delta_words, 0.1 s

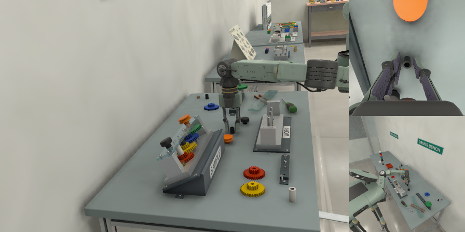R 178 542 1382, 0 100 0, -95 0 31, 28. Base. Camera 568, -4 32 95, 99 11 0

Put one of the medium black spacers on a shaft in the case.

R right 0 tipaway 0 close 19 B500500500
